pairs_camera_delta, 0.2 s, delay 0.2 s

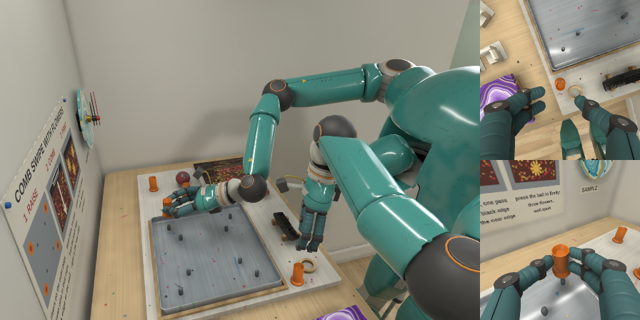R -184 121 870, -91 23 33, 21 -45 87, 18, tips 0 -16 145, 12 19 146, -12 18 146. L 136 159 693, -14 87 48, 9 -47 88, 41, tips 0 30 146, 12 -29 146, -12 -29 147. Base. Camera 613, 1 -89 -46

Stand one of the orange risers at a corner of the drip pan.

R: position x=+0 y=+10 z=+5 rotation rx=+0.0 ry=-0.1 rz=-0.1 grip=-15 thumb thumb_x=+0 thumb_y=+8 thumb_z=-3 index index_x=+0 index_y=-7 index_z=-2 middle middle_x=+0 middle_y=-6 middle_z=-2 | L: position x=+0 y=+0 z=+0 grip=-1 thumb thumb_x=+0 thumb_y=+0 thumb_z=+0 index index_x=+0 index_y=+0 index_z=+0 middle middle_x=+0 middle_y=+0 middle_z=+0
